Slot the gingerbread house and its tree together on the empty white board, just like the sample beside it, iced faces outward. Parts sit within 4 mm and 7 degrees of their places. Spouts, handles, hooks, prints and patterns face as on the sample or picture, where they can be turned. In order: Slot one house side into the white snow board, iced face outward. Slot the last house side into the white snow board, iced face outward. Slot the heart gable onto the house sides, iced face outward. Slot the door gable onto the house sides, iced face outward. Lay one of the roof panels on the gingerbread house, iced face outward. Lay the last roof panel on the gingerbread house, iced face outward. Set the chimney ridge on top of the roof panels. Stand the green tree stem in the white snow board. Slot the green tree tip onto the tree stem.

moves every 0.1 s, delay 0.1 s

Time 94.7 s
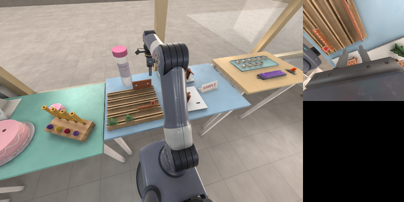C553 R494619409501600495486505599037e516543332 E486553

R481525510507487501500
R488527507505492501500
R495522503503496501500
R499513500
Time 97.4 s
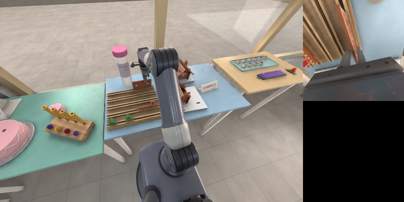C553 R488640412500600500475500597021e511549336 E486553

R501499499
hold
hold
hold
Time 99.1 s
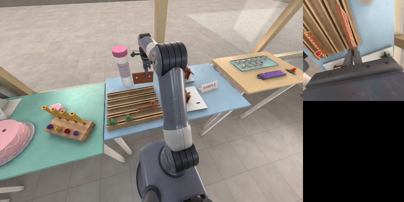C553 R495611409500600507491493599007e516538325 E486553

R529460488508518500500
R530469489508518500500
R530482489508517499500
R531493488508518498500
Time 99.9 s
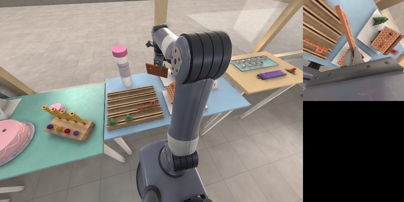C553 R521600400514595529541468585007e526525302 E486553

R531499488507517496500
R532499487507518496500
R531498487506518495500
R531498488506518494500
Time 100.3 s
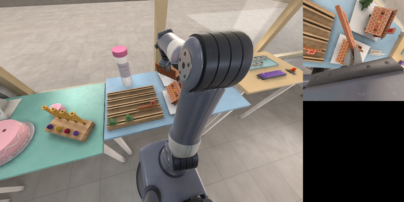C553 R533600395526591532558459570007e528523295 E486553

R532498488506517494500
R532498486506517494500
R532499486505518494500
R532501486504518493500
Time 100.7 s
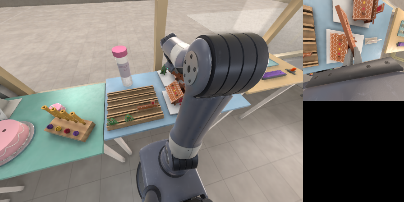C553 R546600390543585531569447549007e529522291 E486553

R531506486504518492500
R531514486504517492500
R531524486503517493500
R529532486503517493500
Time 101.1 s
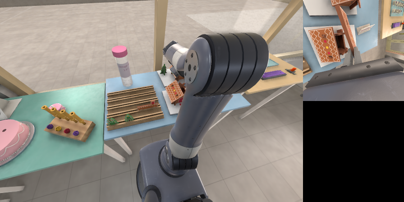C553 R561608383560577520573436525007e529523294 E486553

R523535489502513494500
R516532492501509495500
R508524495500505498500
R502515498
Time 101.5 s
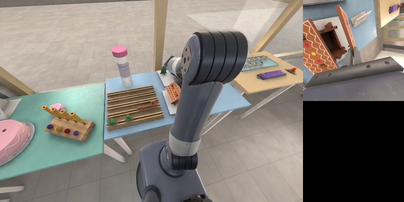C553 R567620380566573514572432516007e530526303 E486553

R501507499
hold
hold
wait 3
R499500500
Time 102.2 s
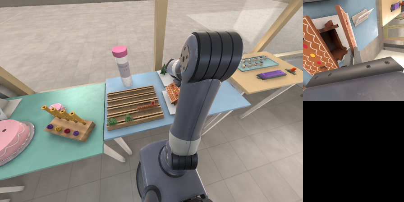C553 R567621380566574514572432516007e530526304 E486553

hold
hold
hold
R500501500501500499500
R500503500
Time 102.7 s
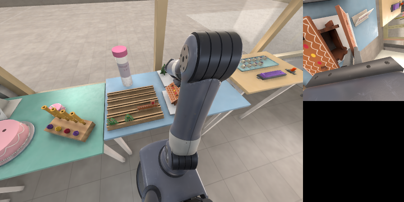C553 R567622380567573514571432515007e529526305 E486553

R500504499
R500504499500501499500
R500504499
R499504500
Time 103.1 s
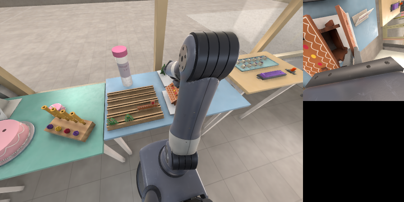C553 R567624380568572514571431515007e529527306 E486553

R498504499
R498503499
R498503499
R497503499
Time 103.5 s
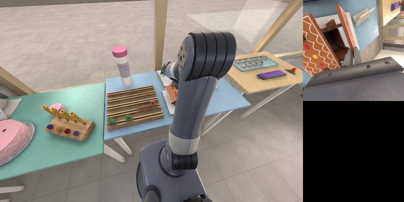C553 R566625380568572514571431515007e529527307 E486553

R497503499
R497503498
R497504498
R497504499
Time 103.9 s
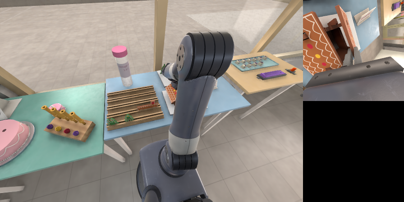C553 R564627379568572514571431515007e528528308 E486553

R497503499
R497503499
R497503499
R497503499
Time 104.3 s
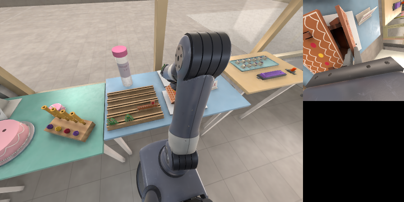C553 R563629379568572514571431515007e528528309 E486553

R498503499500500500506
hold
hold
hold
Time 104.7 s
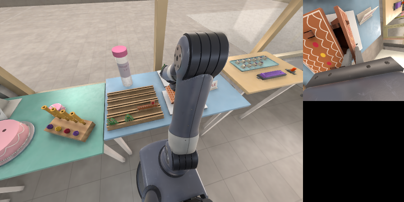C553 R562629379568572514571431515013e527528310 E486553

R500499499
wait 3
R499499499
R497497499
R495496499
R495496499
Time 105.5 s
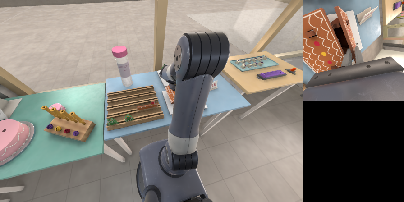C553 R561628379568572514571431515013e527528309 E486553

R494496498
R493494498
R494491498
R495489498500500500525
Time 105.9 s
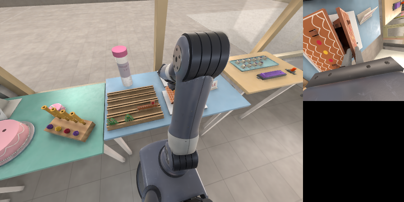C553 R558625378568572514571431515015e526527307 E486553

R497487498
R498486498500501501500
R495488497500505503500
R490492495500509504500
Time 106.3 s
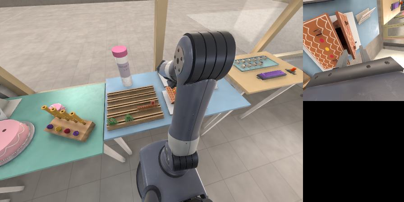C553 R556620377567574512573432513038e526526304 E486553

R484496493499513506500
R481500491499516508500
R479501491500517509500
R479501491501517509500
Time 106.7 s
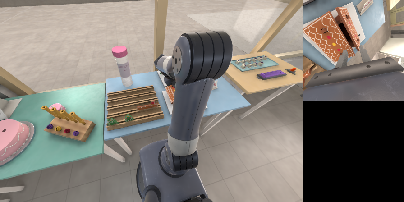C553 R547620374558581496581442493038e525526305 E486553

R478501491501517509500
R478501491501518509500
R479501491502518509500
R478501492503517509500
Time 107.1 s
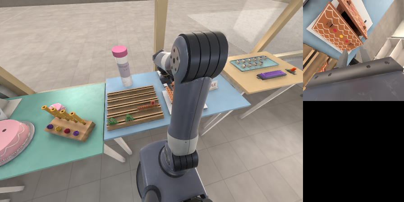C553 R539620370546588485583452473038e525527306 E486553

R478501492504517508500
R478501493504517508500
R478500493504518508500
R478500493505518508500
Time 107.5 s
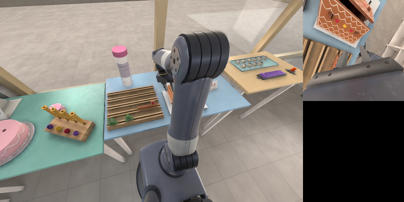C553 R528621367529594480576465446038e525526305 E486553

R479500493505517507500
R479500493505517507500
R479501494506517507500
R479501494507517506500
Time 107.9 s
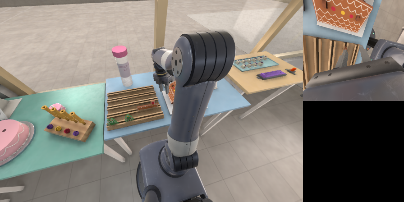C553 R518621364515598483563478425038e525525301 E486553

R479500495507517505500
R478500495507518505500
R479501495508517505500
R480503495508517504500
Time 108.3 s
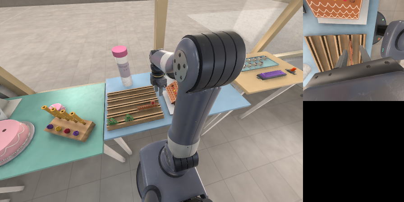C553 R509622362505600492542491410038e525523295 E486553

R482509495507516503500
R485517496506513503500
R490522498505508502500
R496522499502505501500
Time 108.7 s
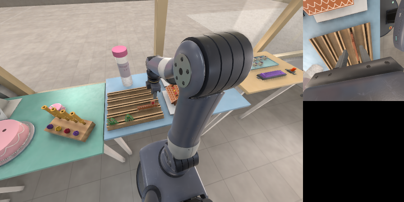C553 R503628361501600500527499404038e524523294 E486553

R499515499
R500507500
hold
hold
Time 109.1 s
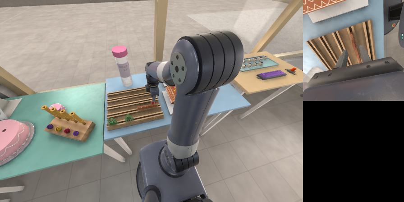C553 R503632361500600500525500403038e523524296 E486553

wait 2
R501503498501500500484
R501507498
R501514498
R500520499
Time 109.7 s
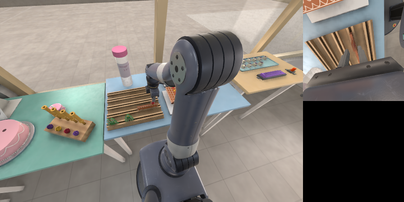C553 R503637361501600501525500403022e523524297 E486553

R500523500
R501522500
R501516500
R501508499
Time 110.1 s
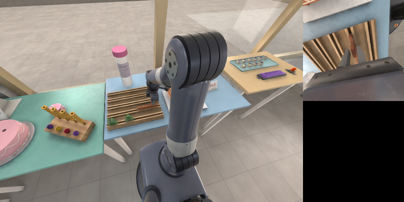C553 R503645361501600500525500403022e521526303 E486553

R500503499
hold
hold
R501499500500500500484
hold
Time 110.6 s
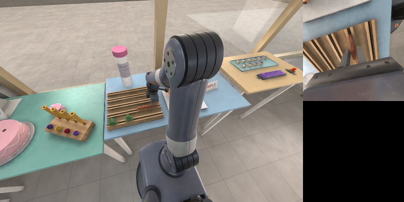C553 R503646360501600500525500403022e521526304 E486553

hold
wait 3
R500500500500500500497
hold
hold
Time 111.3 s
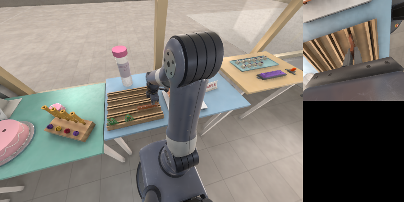C553 R503645361501600500525500403007e521526304 E486553

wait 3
R501493499
R501485499
R501473500500499500500
R503463501500498500500
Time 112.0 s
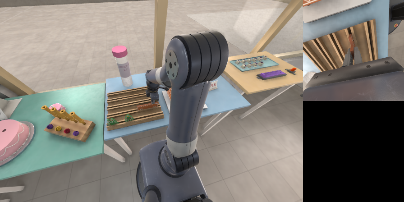C553 R503637361501600500526500403007e522525299 E486553

R507457504500495500500
R512454507500490500500
R518454511500485500500
R522454513500482500500
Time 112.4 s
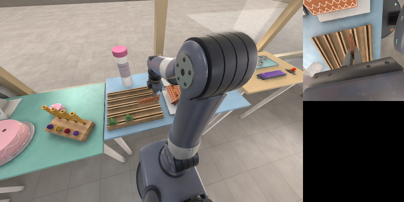C553 R508620364501600501539500408007e526522290 E486553

R523457514499481500500
R522463514499481500500
R522476515500480500500
R523488515500480500500
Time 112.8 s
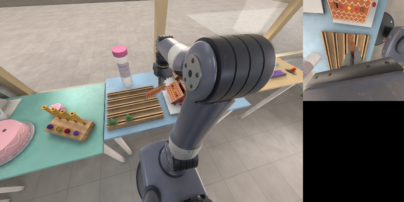C553 R517604370500600500564500423007e528522289 E486553

R523497515500481500500
R522500515500481500500
R522500514501480499500
R523500514501480499500
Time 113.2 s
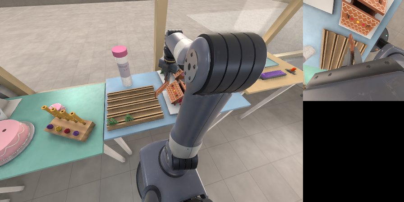C553 R527604377500600500583500445007e530523295 E486553

R523499514500481500500
R522500515500481500500
R522500515500480500500
R522500514500480500500
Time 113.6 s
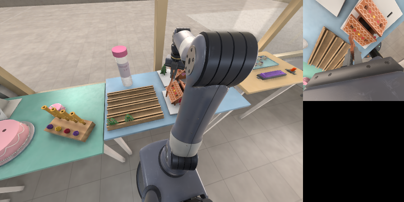C553 R537604383500600500596500471007e532525301 E486553

R522499514500481500500
R522499514501481499500
R522500514501481499500
R522500514500481500500
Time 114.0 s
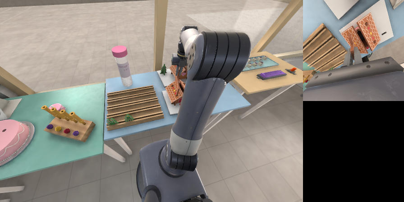C553 R547604390500600500600500504007e535527307 E486553

R519501512500483500500
R515502509500487500500
R509506505500493500500
R504510502500497500500
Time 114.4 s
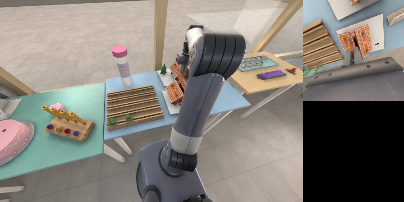C553 R553606394500600500598500520007e537530312 E486553

R501508500
hold
hold
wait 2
R500500499
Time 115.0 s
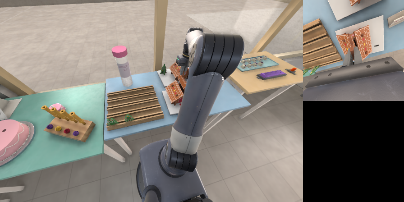C553 R553608394500600500598500520007e538530313 E486553

R500502499500500499500
R499503499
R499504499
R500504499
R500504499
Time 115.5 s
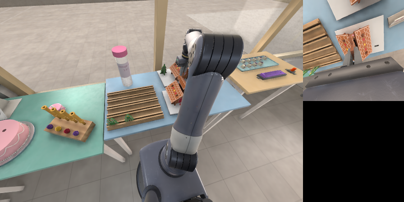C553 R552609394501600500598499520007e537530313 E486553

R500505499
R500505499
R501505499
R501505499
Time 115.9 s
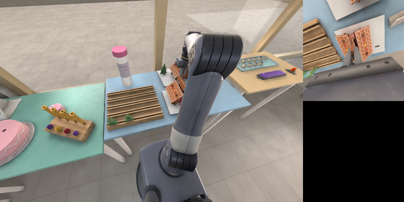C553 R552611394501600500598499520007e537530313 E486553

R500505499
R500505500
R500505500
R500505499
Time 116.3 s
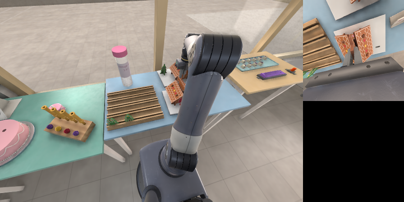C553 R553614394501600500598499520007e538530314 E486553

R500505499
R500507499
R500507499
R500507499
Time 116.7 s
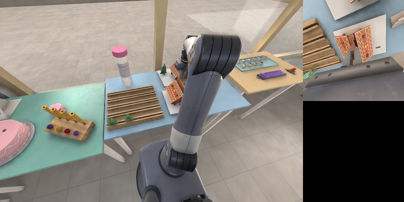C553 R553616394501600500598499520007e538531315 E486553

R500506499
R500506499
R500506500
R500507500
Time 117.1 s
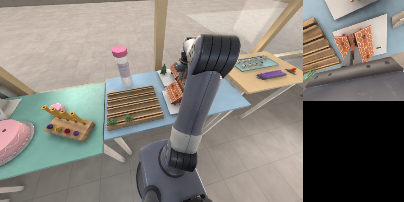C553 R553618394501600500598499520007e538531315 E486553

R500507500
R500507500
R500506500
R500504499
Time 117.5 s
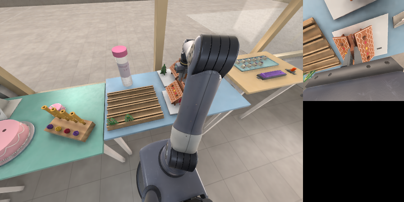C553 R553620394501600499598499520007e538532316 E486553

R500503499
hold
hold
R500500500
hold
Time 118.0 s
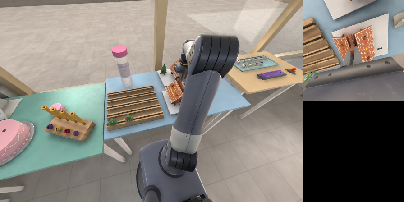C553 R553621394501600500598499520007e538531316 E486553

hold
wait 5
R500500499500500500520
hold
hold
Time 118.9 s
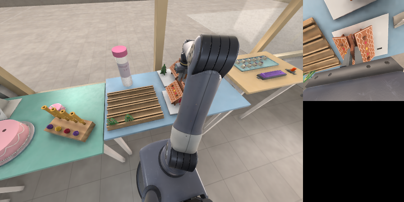C553 R553621394501600499598499520019e538531316 E486553

hold
R500498500500500500510
R500494500501500500500
R500487499
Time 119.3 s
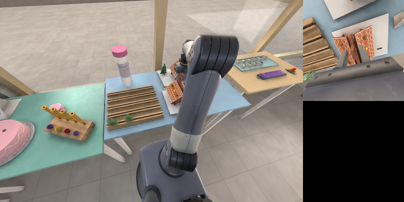C553 R552620394501600500598499520037e538531315 E486553

R500474498
R497465497500502500500
R490468494500504500500
R481478489500507500500
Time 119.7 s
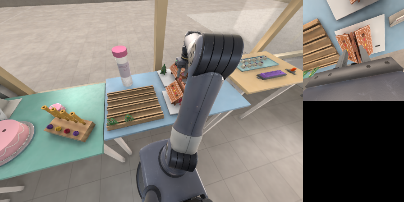C553 R551608393501600501598499517037e536529311 E486553

R470489482500511500500
R461497476500515500500
R455500473500517501500
R452500471500518501500
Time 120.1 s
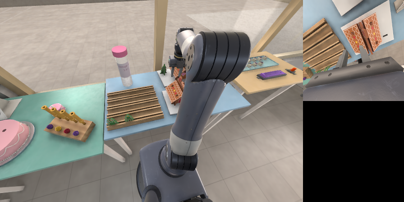C553 R535605384501600501600499497037e531525301 E486553

R451499471499518501500
R452499471499518500500
R452500472500518500500
R452500472500518501500
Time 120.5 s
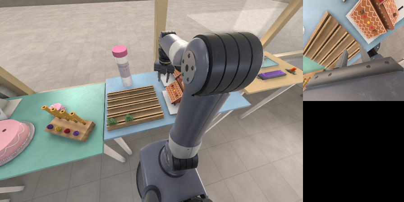C553 R514605371502600500595499470037e527522291 E486553

R452500471500519501500
R452499471500519501500
R451499471499518501500
R452500472499518501500
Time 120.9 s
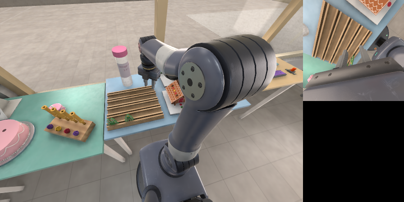C553 R493605359501600500584499445037e525521285 E486553

R451500472500519501500
R451500472500519501500
R452501472499518501500
R452504472499518501500
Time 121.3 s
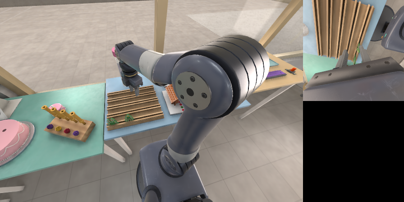C553 R472605347501600500566499425037e522522284 E486553

R453511473500518501500
R455518474500517501500
R457525476499516501500
R459530478499516501500
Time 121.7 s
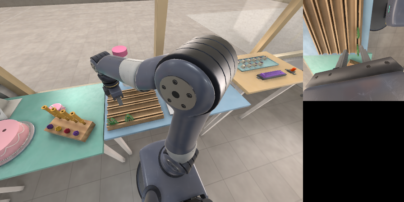C553 R450614334501600500542499409037e514523287 E486553

R461534479500515501500
R465535481500513501500
R476533486500509501500
R486528492500505501500
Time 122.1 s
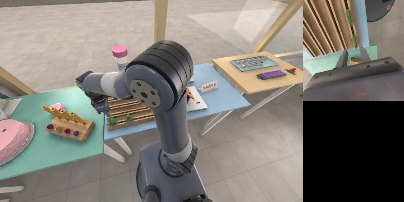C553 R438627327501600500527500404037e502527290 E486553

R495518497
R499509500500501500500
hold
R501500500
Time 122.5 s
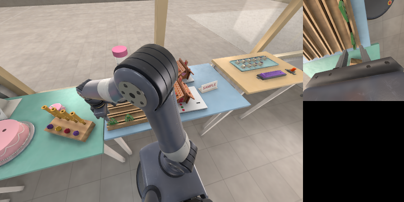C553 R436633326500600500525500403037e498528291 E486553

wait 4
R502499500
hold
hold
R502500500500500500485
R502503500
